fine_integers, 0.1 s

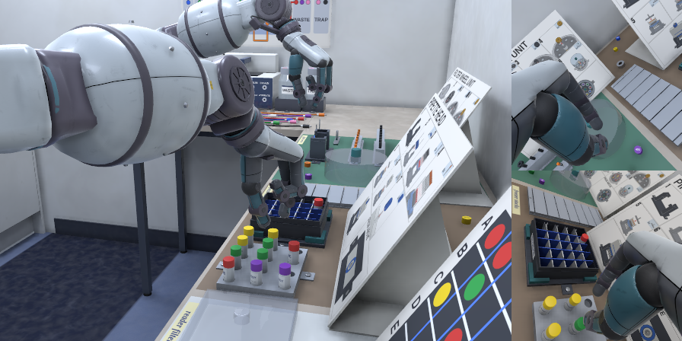R 744 187 94, 4 5 -100, 58 81 7, 12, tips 21 35 153, 23 81 155, 9 54 93. L 722 674 201, -1 0 -100, -97 26 1, 1, tips 21 -42 153, 24 -73 155, 9 -55 93. Camera 906 -564 407, -24 92 -30, 97 25 0
74365,18737,9442,9511,29684,969,1247,2101,3466,15333,2322,8085,15482,875,5420,9310,72201,67370,20093,19119,-24814,-26,95,2138,-4248,15265,2399,-7302,15469,887,-5464,9320

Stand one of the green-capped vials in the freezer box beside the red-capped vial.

73938,17153,7941,10025,29519,828,1246,2116,3460,15331,2239,8092,15483,799,5410,9284,72253,67420,20100,19126,-24817,-33,65,2144,-4225,15270,2351,-7302,15461,888,-5467,9333
